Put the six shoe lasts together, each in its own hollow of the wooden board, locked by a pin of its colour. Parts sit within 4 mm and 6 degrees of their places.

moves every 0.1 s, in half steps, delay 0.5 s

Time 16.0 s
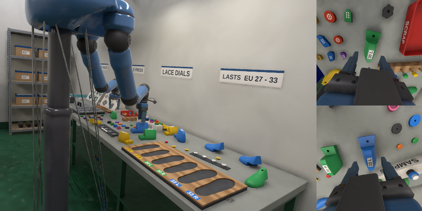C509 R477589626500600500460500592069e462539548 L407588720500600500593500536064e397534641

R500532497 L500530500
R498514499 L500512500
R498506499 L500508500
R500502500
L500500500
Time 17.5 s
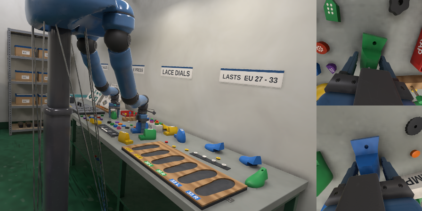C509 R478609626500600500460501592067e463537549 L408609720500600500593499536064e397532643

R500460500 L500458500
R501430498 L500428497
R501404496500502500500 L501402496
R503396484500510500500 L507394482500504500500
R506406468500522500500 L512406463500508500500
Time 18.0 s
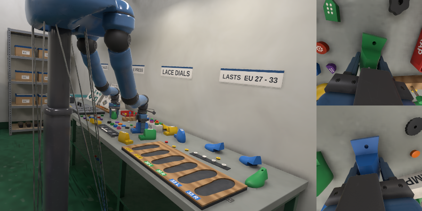C509 R477608626500600499460501592057e463538549 L408609720500600500593500536051e397532643

R512430442504542498500 L523432435498512499500
R518456419510560498500 L533458413500518497500
R521480406515568497500 L538480401508522496500
R522494401518572497500 L540492398517522496500
R521500400516572500500 L540500398518522494500
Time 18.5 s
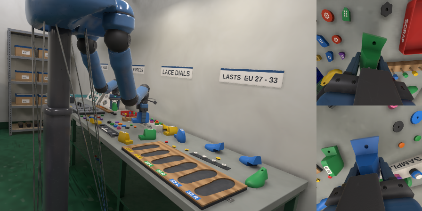C509 R478587624501600500466500594057e463539547 L409587718500600501594499534051e397535640

R521502400514574502500 L539502400514522493500
R521502400513574503500 L539502400509524495500
R522504399509574505500 L540502398507524495500
R523504397508574506500 L540502398505522497500
R522504396508574506500 L540502398503522497500
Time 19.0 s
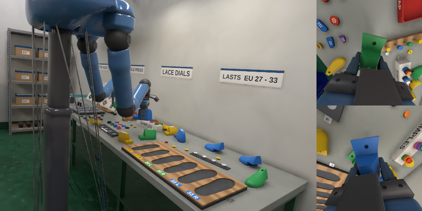C509 R483579602506599511523488596057e461551527 L418579694504600509598494517051e398549620

R522504396508574506500 L540502396501522496500
R522504396505574507500 L540504396498522496500
R520504394505574507500 L539504397498524496500
R520504394504574508500 L539504397498524496500
R520504394502574507500 L539504394497522497500
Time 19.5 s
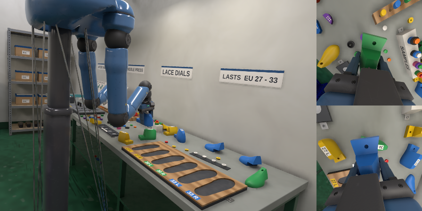C509 R489580574511598516580481557057e456558501 L429579667511598516599490495051e395558594

R520504394501574508500 L539504394494522498500
R520504394501574508500 L540502396494524498500
R520502397501572508500 L540502396493524499500
R518502406502566507500 L539504397493522499500
R516504422503556505500 L539504397494522501500
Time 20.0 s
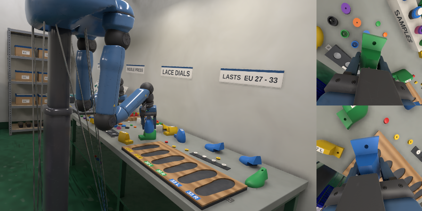C509 R495581545514598512599487491057e445558481 L440580638517598512596487474051e387559576

R510504444503540503500 L539504394494522501500
R507504467501524498500 L539502394494522501500
R504502485500510500500 L537502396496522502500
R501500496500504500500 L539502394496522502500
L540502396497522500500
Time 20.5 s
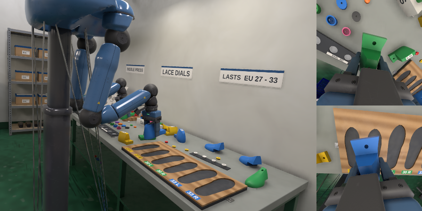C509 R500582520512599506576495436057e430555477 L449581613519598505589485457051e378558571

R500498500 L540502396499522502500
L537502396499522502500
L538500399500522500500
L536502407502520501500
L531504419502518501500
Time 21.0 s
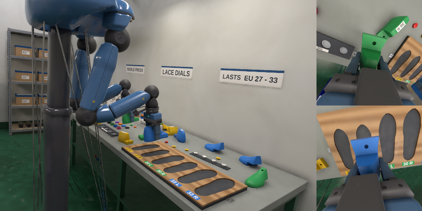C509 R501584512512599505561496421057e425554480 L460582582517598498577485439051e377558577

L520504444500512503500
L511502468500506503500
L504500485
hold
hold
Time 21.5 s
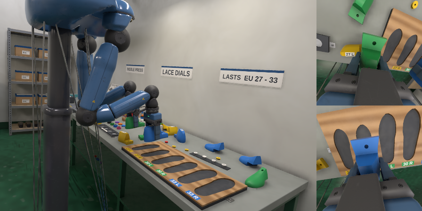C509 R501584512513599505561496421057e425554480 L470583555515599496564487424051e390559578

hold
hold
B500496500
B500488500
R501498498 B500479500
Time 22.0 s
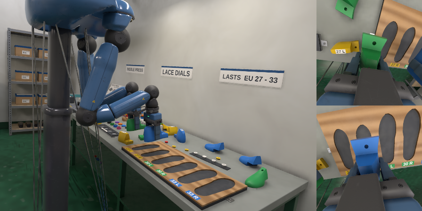C509 R501584512513599505561496421057e425554480 L472584549514599496561488422051e396559576

B500471501
B500464501
B500458501
B499453500
B499450500
B500449501
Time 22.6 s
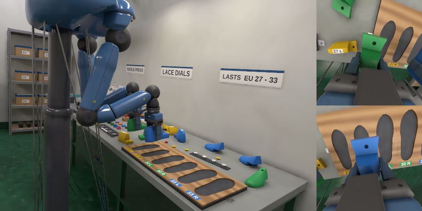C509 R503583509513599504561496421057e428554476 L474584546514599495561488422051e399559572

B500449501
B500449501
B500450501
B500454501
B500459500
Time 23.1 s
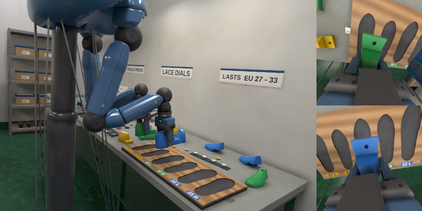C509 R518584489513599505561496421057e442555457 L489584526514599496561488422051e412559553

B500466500
B500473500
B500480501
B500488500
hold
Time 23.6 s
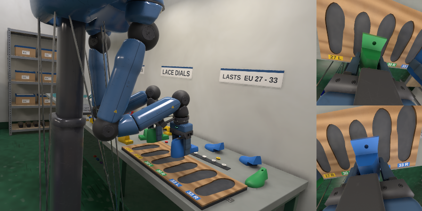C509 R534584467512599505561496421057e458555435 L505584504513599496562488422051e428559530

hold
hold
hold
hold
hold
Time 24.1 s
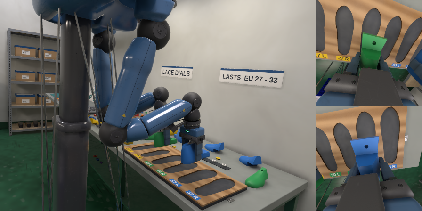C509 R543584456512599505562497421057e467555423 L513584493513599496562488422051e436559519

R500522494497500510500 L500522497504500508500
R498546493493500518500 L497546497506502515500
R498564496493500518500 L496564499506502518500
R498568499494500513500 L494566500506500515500
R497542497 L497542500504500508500
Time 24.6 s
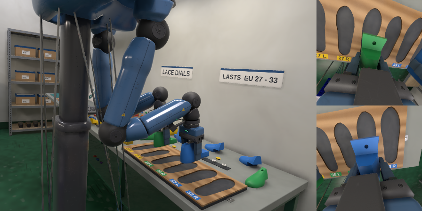C509 R542583456513599505561496421057e466555424 L513584493514599496562488422051e436559519

R497510497 L498512499500500503500
hold
hold
hold
hold
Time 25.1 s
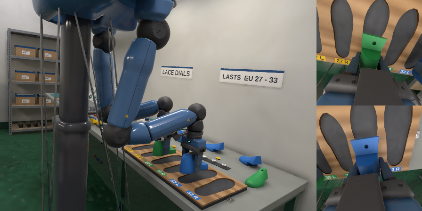C509 R542597455500600500562500421057e470556425 L512597493501600500562499421051e439559518

hold
R500498500
R500500500 L500500500
R499514502 L502514501
R500526503500498500500 L502528504498500499500
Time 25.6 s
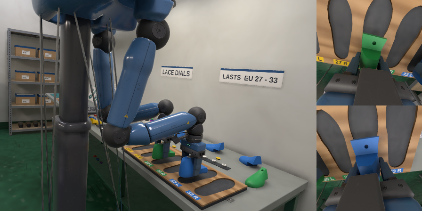C509 R542598455500600500562500421057e469555425 L512598492500600500562500421051e439559518

R500526503 L500526503
R500518500 L500518500
R498512499 L498512499
R500508500 L498508499
R498504499 L498506499
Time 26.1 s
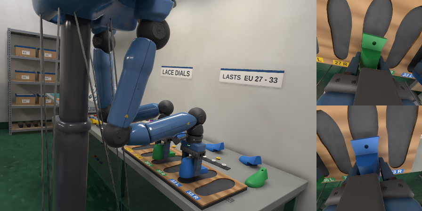C509 R542599455500600500562500421057e469555425 L512599493500600500562500421051e439559518

R498502499 L498504499
hold
R497500500
hold
hold
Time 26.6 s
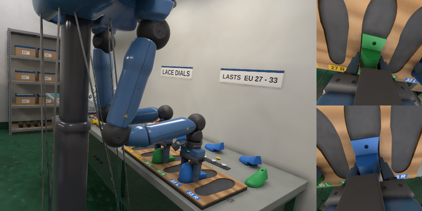C509 R542606455500600500562500422057e469555425 L513605493500600499562499421051e438559519

R500502500500500500510 L498502499500500500510
R500502500500500500507 L498502499500500500507
hold
hold
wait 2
R500498500 L500496500
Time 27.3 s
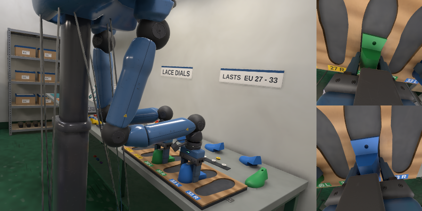C509 R542606455500600500562500422057e468555425 L512606493500600500562500421051e438559519

R500482500 L500480500
R500462500 L500460500500500497500
R500434500501500496500 L502430501496500492500
R502412504503500490505 L500408503496504486500
R509414523507494482500 L482412519497522479500
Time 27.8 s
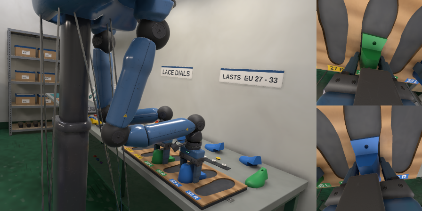C509 R542606455500600500562500422064e468555425 L512606493500600500562500421058e438559519

R515428547511488478500 L461430540499542476500
R519452574511480481500 L443462559507560482500
R524476596509474489500 L429488571515572489500
R526492606504472495500 L424504575518574497500
R525500607501472498500 L424510575519574505500
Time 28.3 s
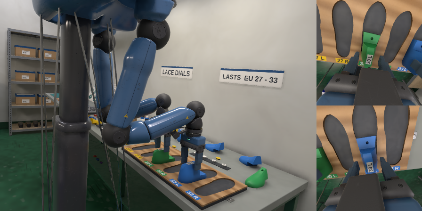C509 R542590456505600502563498422064e469555425 L512589493509600497559493419058e437559519

R523504603499472502500 L424512575518574510500
R521506602497472503500 L424512572517574511500
R521506602497472503500 L429510563514568512500
R521504602496472502500 L438508555508558512500
R521504602495472503500 L456508539506540508500
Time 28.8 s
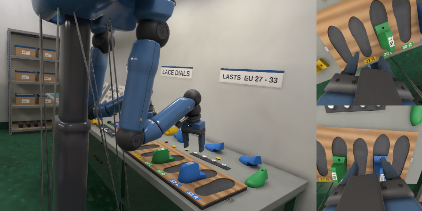C509 R548581479516598511578495437069e481558426 L495583510518598497501497400058e415558525

R523506603492472506500 L475506523505524504500
R524506602489472507500 L490504512502512501500
R523506600488472508500
R521506599488472508500
R521504599489472507500
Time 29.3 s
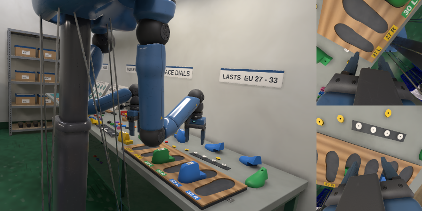C509 R554583507511599511592495460069e500558443 L476585527508600500443504418058e398554518

R521502599495472503500
R523502600499472502500
R522504592500474500500
R519504576501478498500
R515504554503484500500
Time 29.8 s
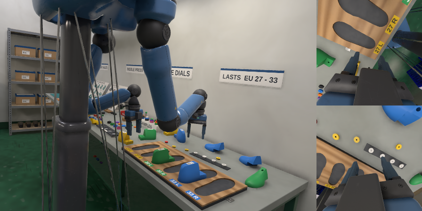C509 R560585535501600501599499486069e515550468 L474586530507600501436505423058e395552516

R510504532503492500500
R504504514
hold
hold
R501498498500500500500 B500502500
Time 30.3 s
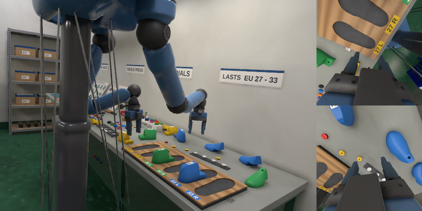C509 R565586560500600499599500510069e525533490 L474586530507600501437505423058e395552516

B501508500
B503520500
B506533500
B507544500
B508550500
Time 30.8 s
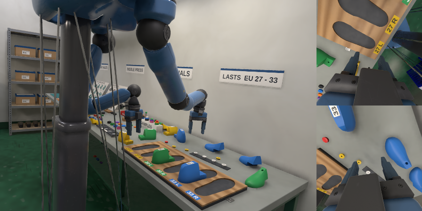C509 R566586563500600500599500512069e526529493 L474586530507600501437505423058e395552516

B508552500
B508549500
B507542500
B505532500
B503519500
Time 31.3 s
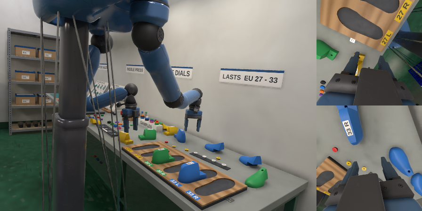C509 R559586576500600500599500512069e520529505 L467586543507600501437505423058e389552527

hold
hold
hold
hold
hold
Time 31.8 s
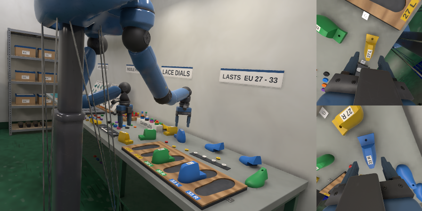C509 R548586599500600499599500512069e509529528 L456586566507600500437505423058e378552550

hold
hold
hold
hold
hold
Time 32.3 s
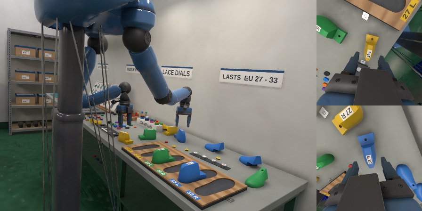C509 R548586597500600500599500512069e508529529 L456586564507600501437505423058e377552551

hold
hold
hold
hold
R501520498 L500520500499500504500
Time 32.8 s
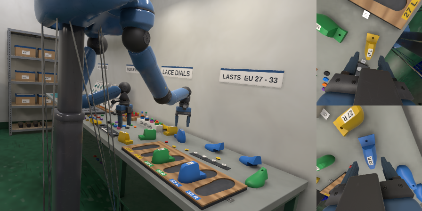C509 R548586598500600500599500512069e508529529 L456586565507600501437505423058e377552551

R501540498 L500540500499500510500
R501554498 L500554500499500510500
R503562500 L500562500499500507500
R502566501 L498568499
R500560500 L498564499
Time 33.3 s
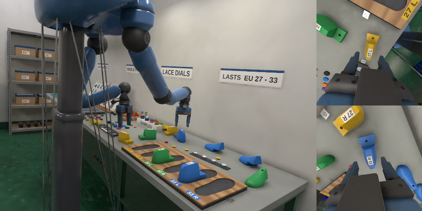C509 R548587599500600500599500512069e508529529 L456586565507600500437505423058e377552551

R498544499 L498546499
R500526500 L500526500
R500514500 L500512500
R500508500 L500506500
L500502500
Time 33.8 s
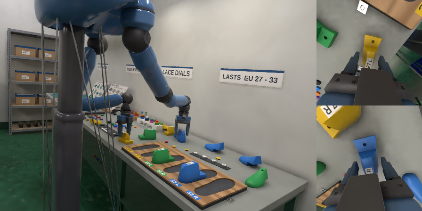C509 R548603598500600499599500512069e509527530 L456603565500600500436500423058e378553552

hold
L500500500
hold
hold
hold
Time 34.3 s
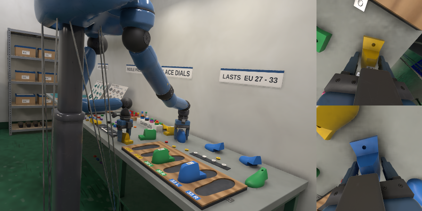C509 R548609598500600500599500512069e510524533 L456609565500600500436500423058e377552551

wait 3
R500500500500500500460 L500500500500500500460
R500500500500500500460 L500500500500500500460
R500498500500500500460 L500500500500500500460
L500498500500500500460
L500498500500500500490
R500500500500500500460 L500498500500500500490
R500500500500500500490 L500500500500500500490
R500500500500500500490
